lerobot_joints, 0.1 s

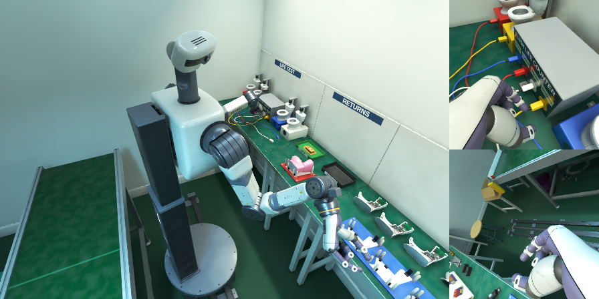R joints 16 3 55 131 -55 -90 128, 212 -652 251, 27 -92 -28, -88 -12 -45, 12, tips 15 28 124, 15 66 125, 6 43 74, -10 41 66, -22 39 59. L joints 34 21 -16 79 4 -77 98, 707 317 76, 48 -34 -81, -29 -93 22, 11, tips 15 -28 124, 15 -66 125, 6 -42 73, -10 -40 65, -21 -39 59. Torso joints 723. Base. Camera -254 -710 894, 42 66 -63, 84 -55 -2
{"right_j1.pos": 16.0, "right_j2.pos": 3.0, "right_j3.pos": 54.7, "right_j4.pos": 131.5, "right_j5.pos": -54.5, "right_j6.pos": -89.8, "right_j7.pos": 127.7, "right_grip.pos": 12, "right_thumb_x.pos": 14.6, "right_thumb_y.pos": 28.0, "right_thumb_z.pos": 124.3, "right_index_x.pos": 15.0, "right_index_y.pos": 66.3, "right_index_z.pos": 125.4, "right_middle_x.pos": 6.4, "right_middle_y.pos": 43.0, "right_middle_z.pos": 73.6, "right_ring_x.pos": -10.2, "right_ring_y.pos": 40.7, "right_ring_z.pos": 65.7, "right_little_x.pos": -21.6, "right_little_y.pos": 39.3, "right_little_z.pos": 59.5, "left_j1.pos": 34.1, "left_j2.pos": 20.9, "left_j3.pos": -16.3, "left_j4.pos": 79.1, "left_j5.pos": 3.8, "left_j6.pos": -76.6, "left_j7.pos": 97.9, "left_grip.pos": 12, "left_thumb_x.pos": 14.8, "left_thumb_y.pos": -27.9, "left_thumb_z.pos": 124.5, "left_index_x.pos": 15.0, "left_index_y.pos": -66.2, "left_index_z.pos": 125.0, "left_middle_x.pos": 6.1, "left_middle_y.pos": -42.5, "left_middle_z.pos": 73.1, "left_ring_x.pos": -9.9, "left_ring_y.pos": -40.4, "left_ring_z.pos": 65.3, "left_little_x.pos": -21.3, "left_little_y.pos": -39.5, "left_little_z.pos": 59.1, "t1.pos": 722.7, "forward.pos": 0.0, "left.pos": 0.0, "turn_left.pos": 0.0}

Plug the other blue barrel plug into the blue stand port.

{"right_j1.pos": 16.0, "right_j2.pos": 3.0, "right_j3.pos": 54.6, "right_j4.pos": 131.4, "right_j5.pos": -54.6, "right_j6.pos": -89.8, "right_j7.pos": 127.7, "right_grip.pos": 12, "right_thumb_x.pos": 14.8, "right_thumb_y.pos": 28.0, "right_thumb_z.pos": 124.3, "right_index_x.pos": 14.9, "right_index_y.pos": 65.9, "right_index_z.pos": 125.3, "right_middle_x.pos": 6.3, "right_middle_y.pos": 43.2, "right_middle_z.pos": 73.9, "right_ring_x.pos": -10.2, "right_ring_y.pos": 40.7, "right_ring_z.pos": 65.1, "right_little_x.pos": -20.8, "right_little_y.pos": 38.8, "right_little_z.pos": 59.6, "left_j1.pos": 30.4, "left_j2.pos": 24.8, "left_j3.pos": -17.5, "left_j4.pos": 86.3, "left_j5.pos": 14.8, "left_j6.pos": -69.9, "left_j7.pos": 83.3, "left_grip.pos": 12, "left_thumb_x.pos": 14.3, "left_thumb_y.pos": -27.5, "left_thumb_z.pos": 124.7, "left_index_x.pos": 14.8, "left_index_y.pos": -66.0, "left_index_z.pos": 124.9, "left_middle_x.pos": 6.1, "left_middle_y.pos": -43.5, "left_middle_z.pos": 74.1, "left_ring_x.pos": -10.0, "left_ring_y.pos": -40.2, "left_ring_z.pos": 65.3, "left_little_x.pos": -20.9, "left_little_y.pos": -39.5, "left_little_z.pos": 59.2, "t1.pos": 722.7, "forward.pos": 0.0, "left.pos": 0.0, "turn_left.pos": 0.0}
